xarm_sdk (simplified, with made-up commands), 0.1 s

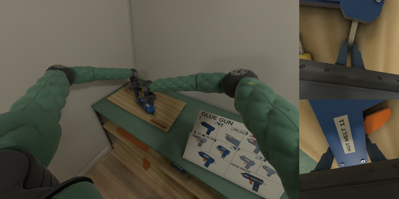R 758 266 831, 0 0 -100, 81 -58 0, 70. L 873 421 828, -15 -21 -97, -81 59 0, 10. Base. Head 20 40. Camera 145 35 1479, 71 26 -65, 34 -94 0
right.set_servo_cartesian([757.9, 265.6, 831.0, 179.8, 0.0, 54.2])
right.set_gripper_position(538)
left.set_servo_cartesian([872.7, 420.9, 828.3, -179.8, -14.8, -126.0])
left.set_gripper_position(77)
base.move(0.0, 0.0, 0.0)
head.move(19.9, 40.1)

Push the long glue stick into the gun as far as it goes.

right.set_servo_cartesian([757.1, 265.8, 824.4, 179.8, 0.1, 54.2])
right.set_gripper_position(425)
left.set_servo_cartesian([869.6, 416.7, 830.1, -180.1, -14.3, -126.0])
left.set_gripper_position(0)
